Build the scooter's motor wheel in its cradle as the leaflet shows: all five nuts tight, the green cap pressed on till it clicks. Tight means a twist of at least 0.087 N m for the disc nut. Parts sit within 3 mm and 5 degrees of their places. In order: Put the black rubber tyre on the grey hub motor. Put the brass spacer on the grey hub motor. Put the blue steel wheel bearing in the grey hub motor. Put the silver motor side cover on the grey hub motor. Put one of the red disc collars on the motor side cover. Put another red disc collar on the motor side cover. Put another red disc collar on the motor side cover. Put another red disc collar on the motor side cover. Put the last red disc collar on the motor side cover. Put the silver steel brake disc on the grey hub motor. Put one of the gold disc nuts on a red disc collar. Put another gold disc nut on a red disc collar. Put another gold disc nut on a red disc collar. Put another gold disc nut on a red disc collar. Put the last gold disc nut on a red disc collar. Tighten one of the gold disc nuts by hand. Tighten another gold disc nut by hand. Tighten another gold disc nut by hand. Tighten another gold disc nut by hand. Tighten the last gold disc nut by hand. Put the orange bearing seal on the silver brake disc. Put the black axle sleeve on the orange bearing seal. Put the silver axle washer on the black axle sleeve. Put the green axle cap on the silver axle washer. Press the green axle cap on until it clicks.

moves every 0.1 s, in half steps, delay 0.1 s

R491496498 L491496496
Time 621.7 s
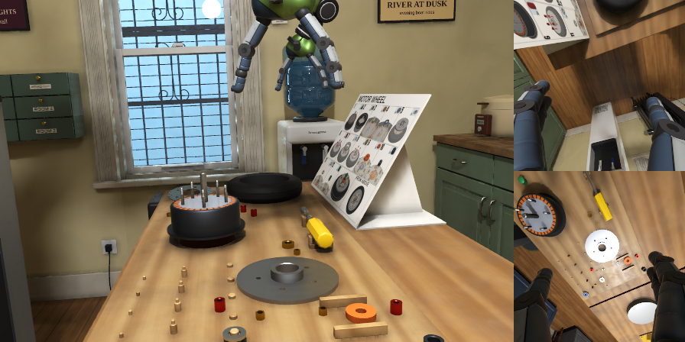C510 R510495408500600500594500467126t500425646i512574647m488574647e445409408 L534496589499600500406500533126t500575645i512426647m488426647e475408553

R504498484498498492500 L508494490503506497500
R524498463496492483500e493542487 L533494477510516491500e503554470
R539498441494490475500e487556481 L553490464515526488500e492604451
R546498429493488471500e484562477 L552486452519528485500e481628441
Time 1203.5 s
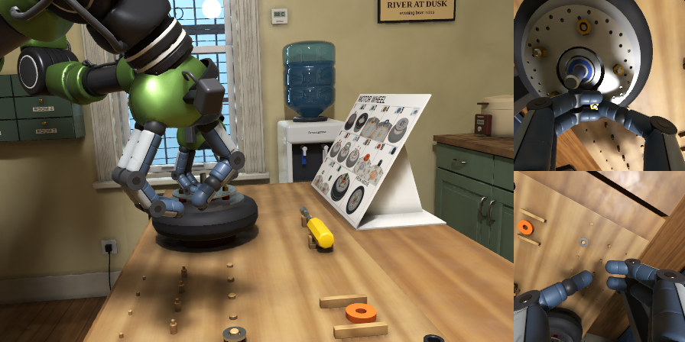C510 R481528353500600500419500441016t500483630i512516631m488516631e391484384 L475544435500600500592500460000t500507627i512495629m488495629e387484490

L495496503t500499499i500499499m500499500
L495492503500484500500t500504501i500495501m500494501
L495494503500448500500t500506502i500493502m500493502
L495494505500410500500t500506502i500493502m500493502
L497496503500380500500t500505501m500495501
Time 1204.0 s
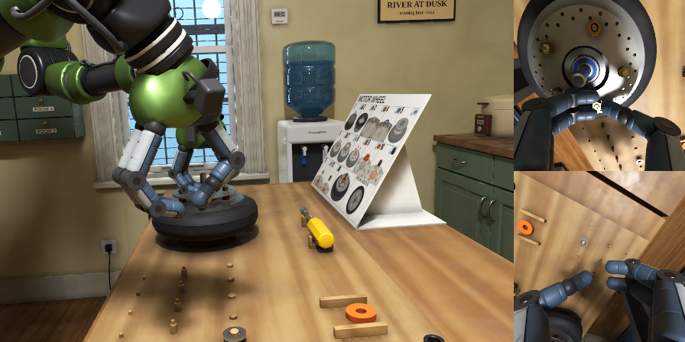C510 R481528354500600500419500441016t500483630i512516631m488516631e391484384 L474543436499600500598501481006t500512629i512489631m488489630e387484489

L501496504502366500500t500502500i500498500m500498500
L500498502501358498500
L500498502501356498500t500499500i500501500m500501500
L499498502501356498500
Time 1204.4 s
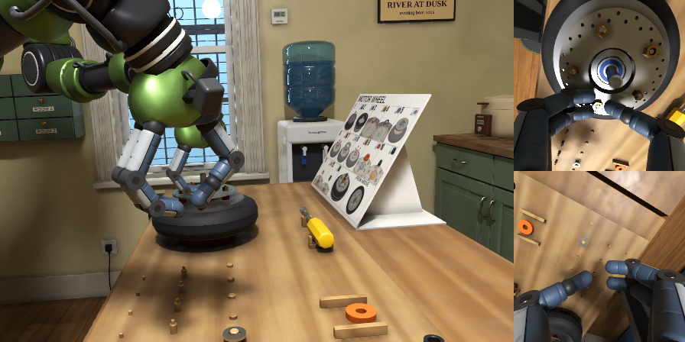C510 R481528353500600500419500441016t500483630i512516631m488516631e391484383 L474543436499600499584501554010t500514629i512487631m488487631e394482482

L497498505502366500500
L497496505502406501500
L497496505502448501500
hold
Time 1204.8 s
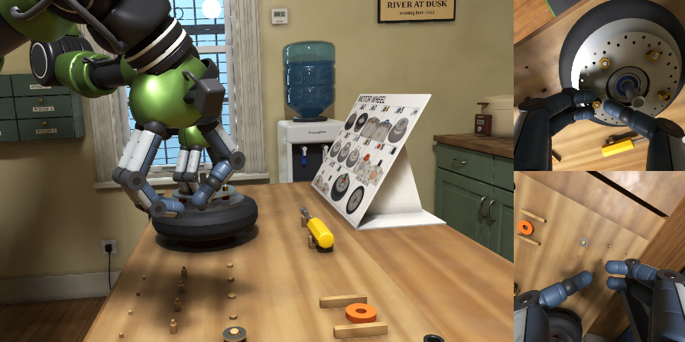C510 R481528353500600500419500441016t500483630i512516631m488516631e391484384 L474543436500600500539500592009t500514629i512488631m488488631e401479476

hold
hold
L498500500t500499500i500501500m500501500
Lt500495500i500505500m500505500
L498502499i500505500
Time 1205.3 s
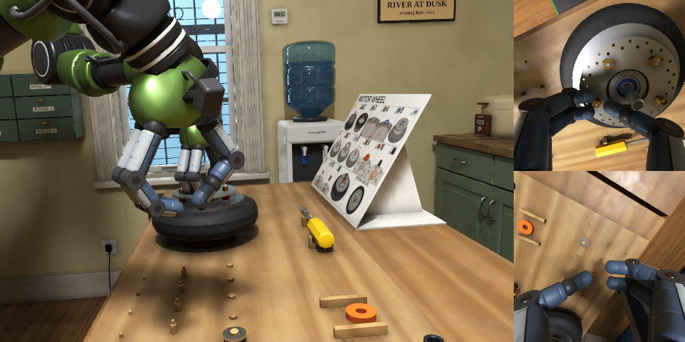C510 R481528354500600500419500441016t500483630i512516631m488516631e391484384 L474543436500600500537500593008t500513629i512488631m488488631e402479475

L498502500t500495500i500506500m500505500
L496504501t500499500i500503499
Lt500497498i500502498m500501499
L496506501500508500500t500495496i500503497m500503497
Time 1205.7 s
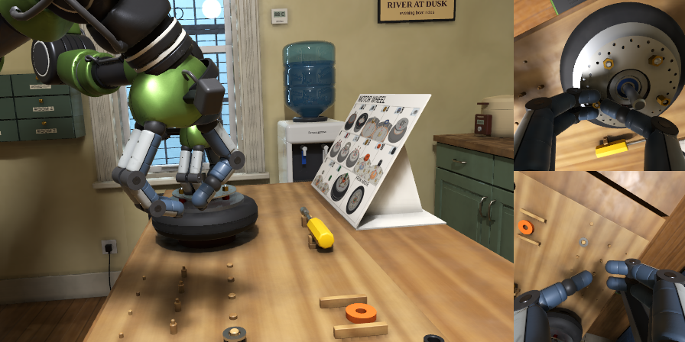C510 R481528354500600500419500441016t500483630i512516631m488516631e391484384 L474543436500600500537500593000t500510630i512493631m488493631e402479475

L498506500500546500500t500493495i500505497m500504497
L500504498500588500500
L500502498500622500500t500494497
L497500497500638500500
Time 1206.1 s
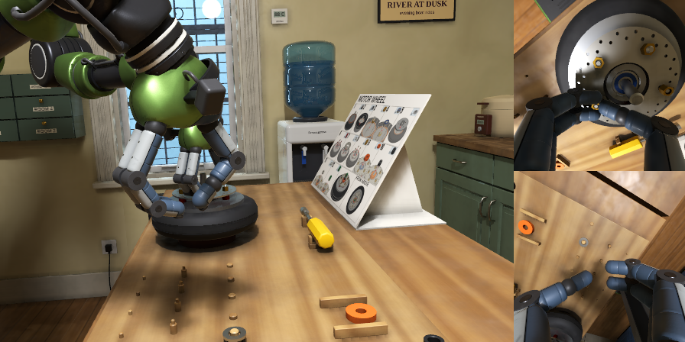C510 R481528354500600500419500441016t500483630i512516631m488516631e391484384 L475544436499600500568501573000t500508627i512494629m488495629e397481479

L497500497500642498500
L497500497500644498500
L495500497497640497500
L495500497497634497500
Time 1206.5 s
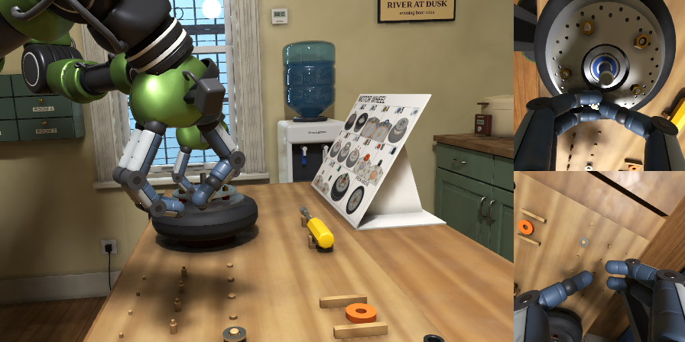C510 R481528354500600500419500441016t500483630i512516631m488516631e391484384 L475544435498600500600502503000t500508627i512494629m488496629e389483487

L496500499497600497500
L496500501499558496500
L496500501499524496500
hold
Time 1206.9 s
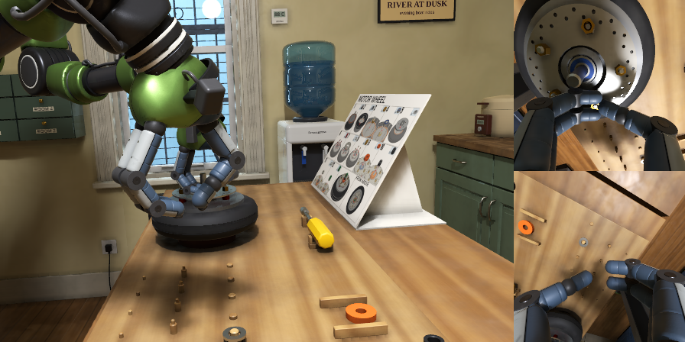C510 R481528353500600500419500441016t500483630i512516631m488516631e391484384 L475544435500600500592501461000t500507627i512494629m488496629e387484490

hold
hold
L497496503
L495492503500494500500t500499499i500500499m500498500
L495492503500460500500t500504501i500495500m500494501
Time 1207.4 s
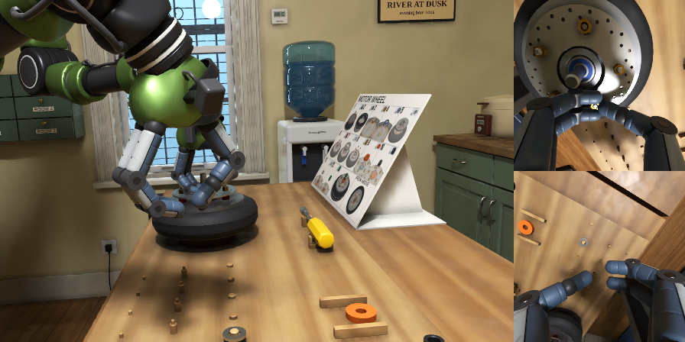C510 R481528353500600500419500441016t500483630i512516631m488516631e391484384 L475544435500600500592500461000t500507628i512494630m488495629e387484490

L495494503500420500500t500506502i500493501m500493502
L497496505500386500500t500505502m500493502
L499498504500368500500t500504501i500495501
L499498504500362498500i500498501
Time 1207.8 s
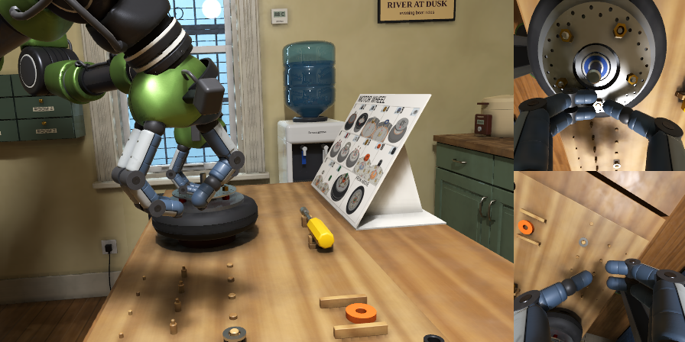C510 R481528354500600500419500441016t500483630i512516631m488516631e391484384 L474543436499600500599501512009t500514630i512488630m488488630e389483487

L500498502501358498500
L499498502501356498500t500500501i500501500m500501500
L499498502502360500500t500499500
L497498505502392500500
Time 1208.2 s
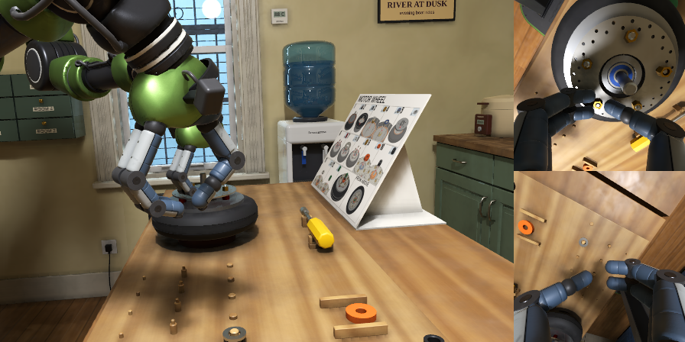C510 R481528353500600500419500441016t500483630i512516631m488516631e391484384 L474543436500600499561501579010t500514630i512487631m488488631e398480478

L497498505502436501500
hold
Lm500499500
hold
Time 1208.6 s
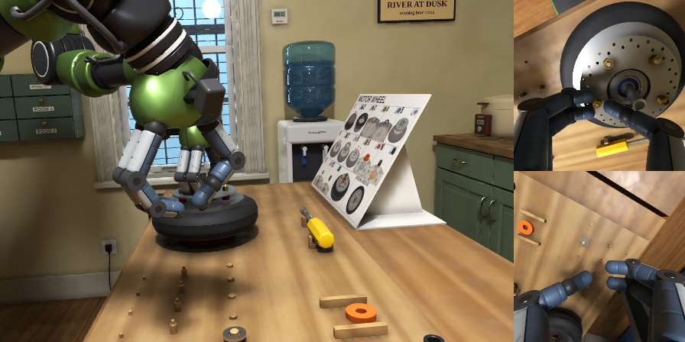C510 R481528354500600500419500441016t500483630i512516631m488516631e391484384 L474543436500600500537500593009t500514630i512487631m488488631e402479475

hold
L498500500t500495500i500505500m500505500
hold
L498502500t500495500i500505500m500505500
Lt500500499i500505500m500505500
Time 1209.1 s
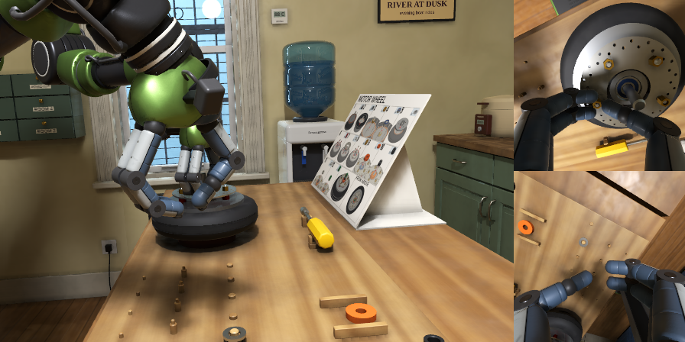C510 R481528353500600500419500441016t500483630i512516631m488516631e391484384 L474543436500600500537500593002t500510630i512491631m488491631e402479475

L498504500t500498498i500502498m500501499
L498506500500508500500t500495497i500503497m500502498
L498504500500544500500t500492496i500504497m500503497
L500504500500588500500t500493496i500504497
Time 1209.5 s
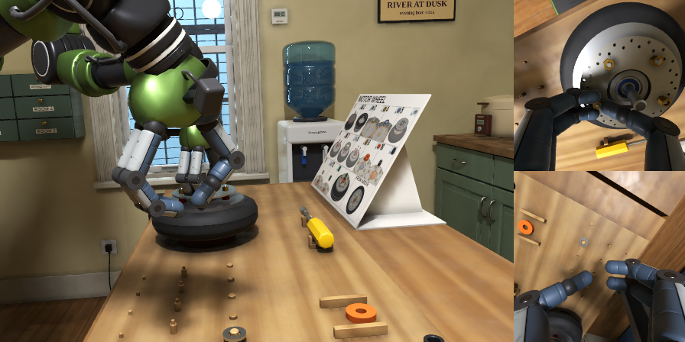C510 R481528354500600500419500441016t500483630i512516631m488516631e391484384 L474544436500600500539500592000t500509628i512493630m488494630e401479476

L500502498500622500500t500494497i500504498
L499502496500638498500i500504498m500503499
L497500497500642498500
L497500497500644498500
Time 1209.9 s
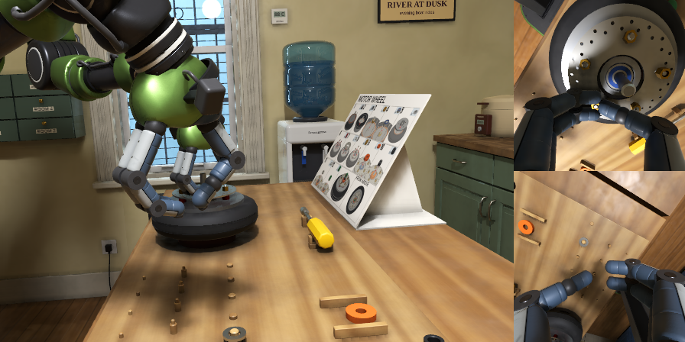C510 R481528354500600500419500441016t500483630i512516631m488516631e391484384 L475544436499600500586501551000t500508627i512494629m488495629e393482483

L495500497500640498500
L495500497497634497500
L495500497497600497500
L496500499497560495500
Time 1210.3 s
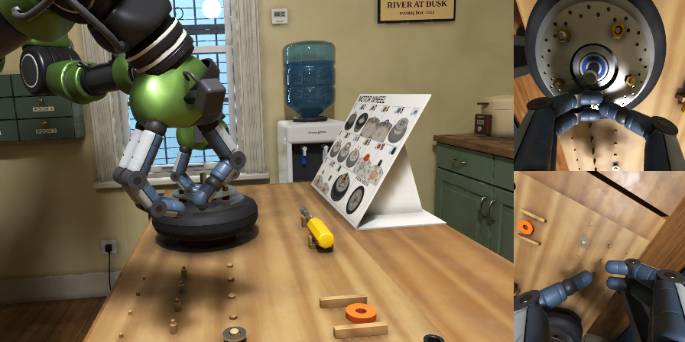C510 R481528354500600500419500441016t500483630i512516631m488516631e391484384 L475544435498600501597502476000t500508627i512495629m488496629e387483489

hold
L496500501500508498500
hold
hold
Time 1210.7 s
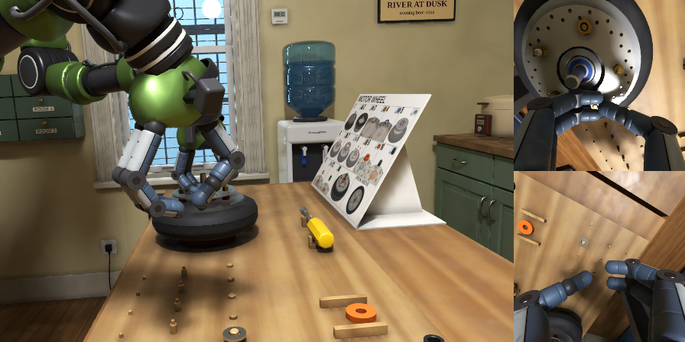C510 R481528354500600500419500441016t500483630i512516631m488516631e391484384 L475544435500600500592500460000t500507628i512495629m488496629e387484490

L494496501
L494494501500494500500t500499499i500499500m500499500
L495494503500460500500t500504501i500494501m500494501
L495494503500420500500t500506502i500492502m500492502
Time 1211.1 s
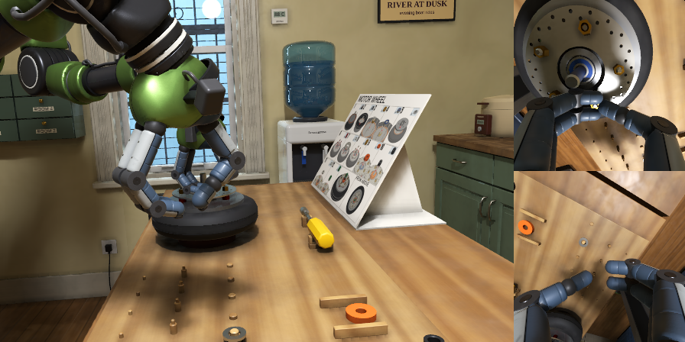C510 R481528354500600500419500441016t500483630i512516631m488516631e391484384 L475544435500600500594500465000t500509628i512494629m488494629e387484490

L495496503500386500500t500506502i500492502
L497496505500368498500m500495501
L499498504501360498500i500499500m500498500
L501498504501358498500
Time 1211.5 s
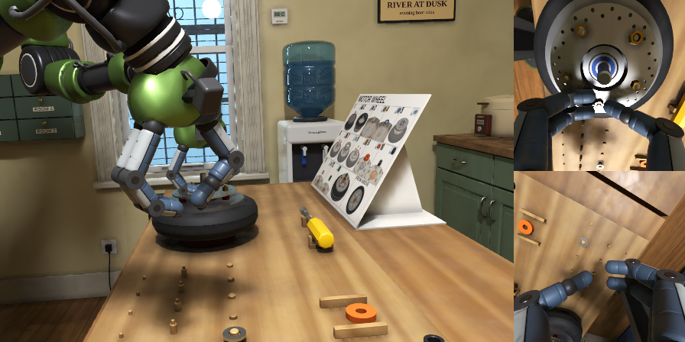C510 R481528354500600500419500441016t500483630i512516631m488516631e391484384 L474543436499600499595501531010t500514630i512487631m488487631e391483485

L501498504502356500500t500499500m500501500
L499498502502360500500
L497498503502392500500
L497498503502436501500
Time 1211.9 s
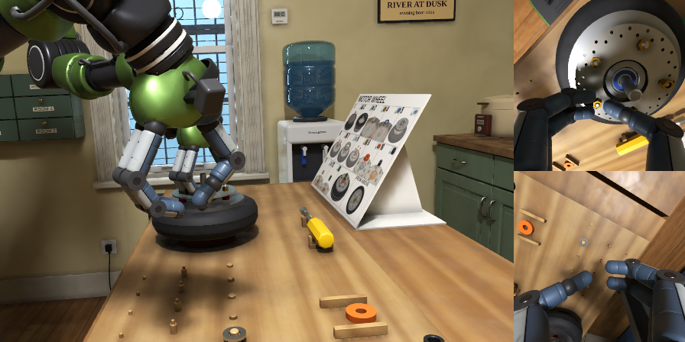C510 R481528353500600500419500441016t500483630i512516631m488516631e391484384 L474543436500600499547501588009t500513630i512487630m488488631e400479477

hold
hold
hold
hold
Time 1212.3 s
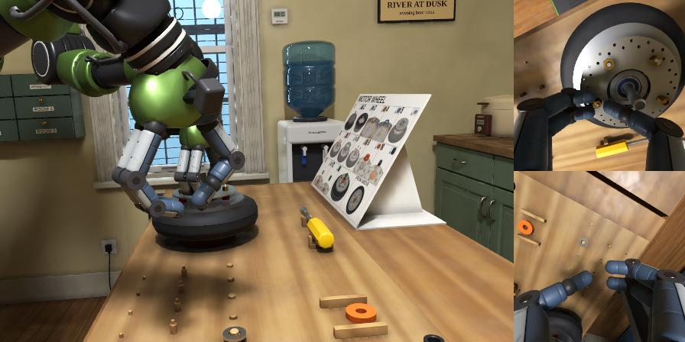C510 R481528354500600500419500441016t500483630i512516631m488516631e391484384 L474543436499600500537500593008t500513630i512487630m488488631e402479475

Lt500495500i500505500m500505500
L499500502
L497502503t500495500i500505500m500505500
L497504503t500500499i500505500m500505500
Lt500498498i500501499m500501499
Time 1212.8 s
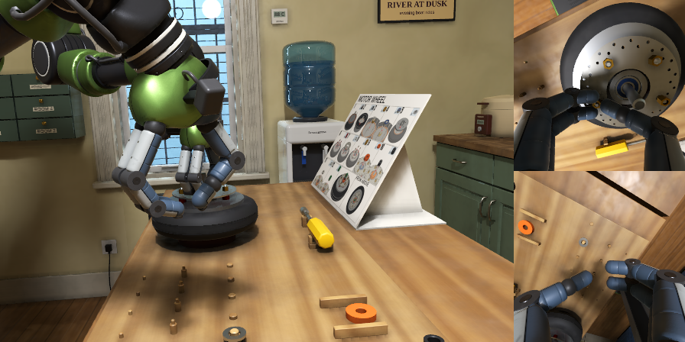C510 R481528354500600500419500441016t500483630i512516631m488516631e391484384 L474543436499600500537500593000t500509630i512492631m488492631e402479475

L496506501500508500500t500496497i500502498m500502498
L498504500500544500500t500493496i500503497m500504497
L498504500500588500500t500492496i500504497
L498502499500622498500i500504498m500504498
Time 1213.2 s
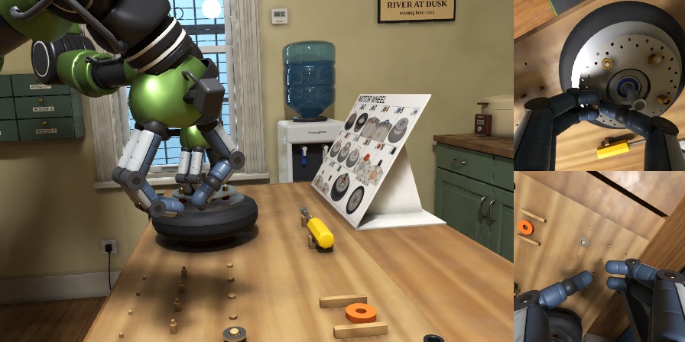C510 R481528354500600500419500441016t500483630i512516631m488516631e391484384 L475544436499600500547500588000t500508628i512493629m488494630e400480477

L498502499500638498500t500494497
L497500497500642498500
L495500497500644498500
L495500497500640498500
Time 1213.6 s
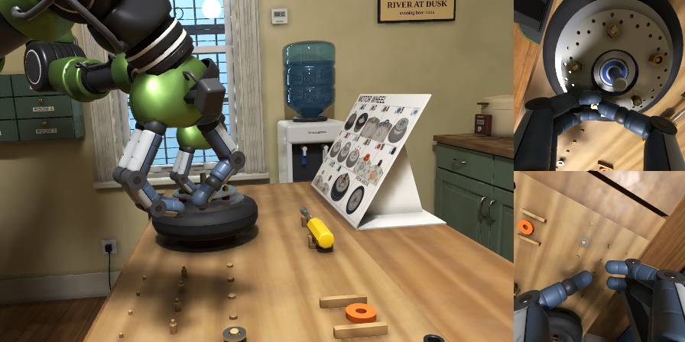C510 R481528354500600500419500441016t500483630i512516631m488516631e391484384 L475544436498600500595502533000t500507627i512494629m488496629e391483485

L494500500497634497500
L496500499497600497500
L496500501497560495500
hold
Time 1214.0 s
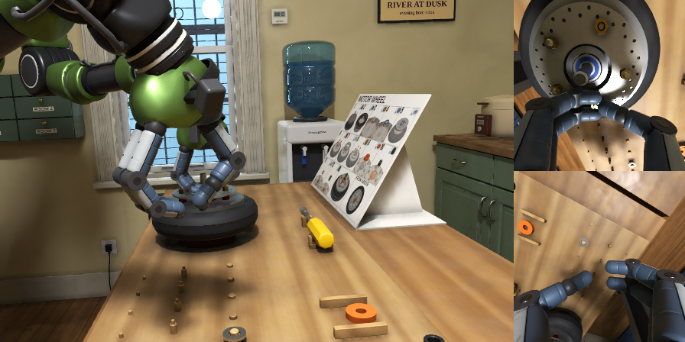C510 R481528353500600500419500441016t500483630i512516631m488516631e391484384 L475544435499600500594501466000t500507628i512494629m488496629e387484489

hold
hold
L495500503500500500500
hold
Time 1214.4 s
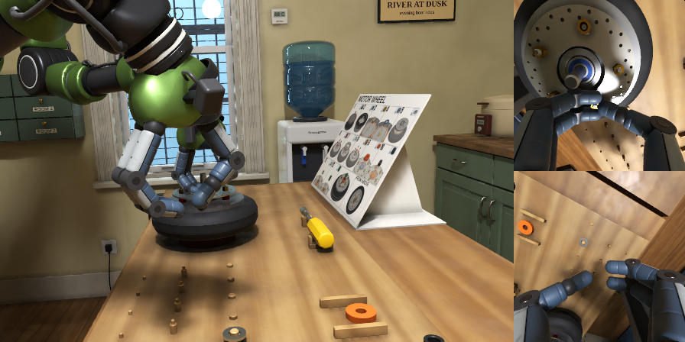C510 R481528353500600500419500441016t500483630i512516631m488516631e391484384 L475544435500600500592500460000t500507628i512494629m488496629e387484490

hold
L495496503t500495498i500502499m500501499
L495494503500494500500t500499499i500499500m500498500
L495494505500460500500t500504501i500496501m500494501
L495496505500420500500t500506501i500494501m500492501
L495496505500386500500t500506501m500493501
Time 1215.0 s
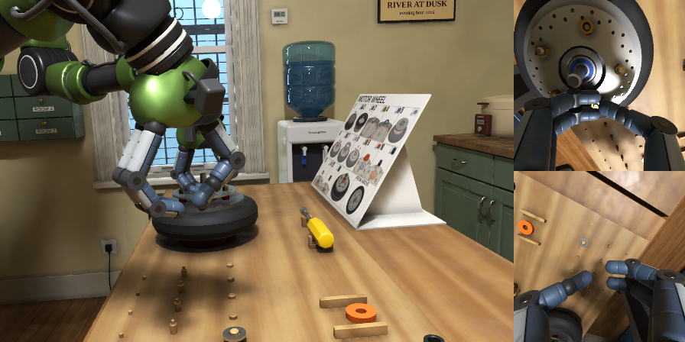C510 R481528353500600500419500441016t500483630i512516631m488516631e391484384 L475543435499600500595501470001t500510629i512492630m488493629e387484489

L499498504500368500500m500495501
L501498504501360498500t500503500m500498500
L501498504501358498500t500501500
L499498502502356500500m500501500
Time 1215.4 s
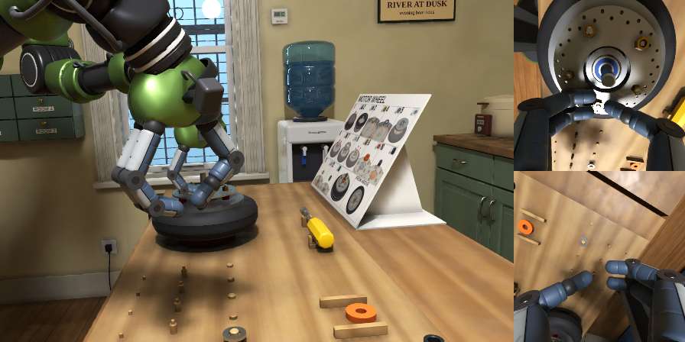C510 R481528354500600500419500441016t500483630i512516631m488516631e391484384 L474543436499600499592501540010t500515629i512488630m488487630e393482483

L497496503502360500500t500499500
L497496503502392500500
L497496503502436500500
hold
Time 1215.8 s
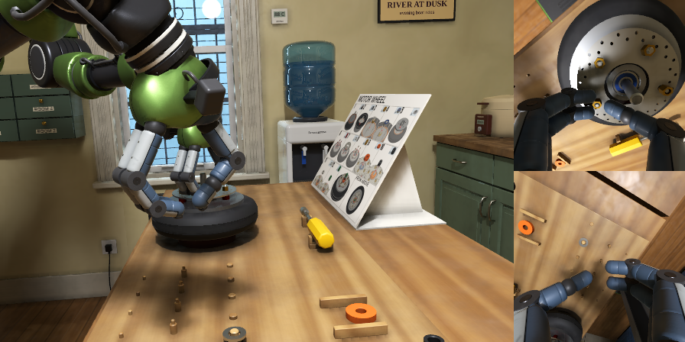C510 R481528353500600500419500441016t500483630i512516631m488516631e391484384 L474543436501600499543500590009t500514629i512487630m488488630e401479476

hold
hold
L499500502500500502500
hold
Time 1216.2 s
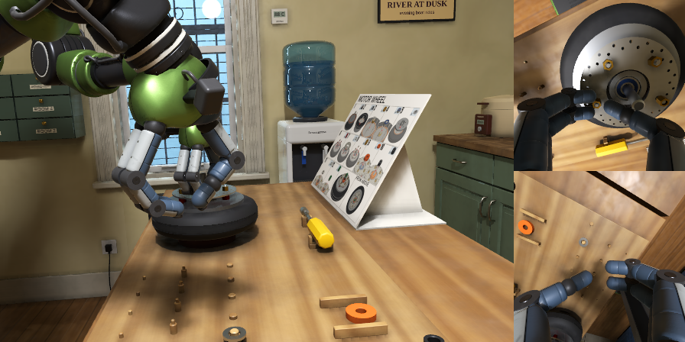C510 R481528354500600500419500441016t500483630i512516631m488516631e391484384 L474543436500600500537500593009t500514629i512487630m488488630e402479475

hold
hold
Lt500495500i500505500m500505500
L496500501
